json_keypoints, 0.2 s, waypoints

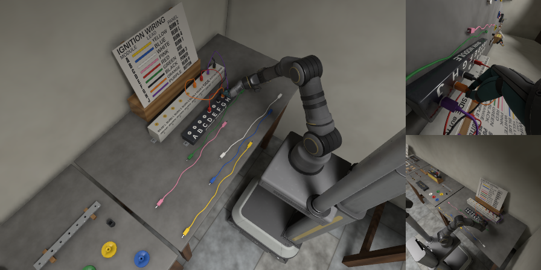R 553 -109 932, 82 -1 -57, 0 100 -2, 0, tips 11 33 105, 14 45 106, 6 38 53. Base. Camera 149 630 1873, 31 -43 -85, -81 -59 1
{"arm": {"points": [454.4, -108.2, 1000.2, 553.2, -119.1, 932.2, 553.2, -99.1, 931.9], "thumb": [11.5, 32.7, 104.5], "index": [13.7, 44.7, 105.9], "middle": [5.6, 37.7, 53.1]}, "base": [0.0, 0.0, 0.000]}

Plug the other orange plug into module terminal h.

{"arm": {"points": [453.8, -108.1, 1003.1, 552.3, -119.5, 934.8, 552.3, -99.5, 934.5], "thumb": [14.8, 49.6, 98.1], "index": [17.8, 24.4, 97.1], "middle": [5.6, 37.8, 53.0]}}
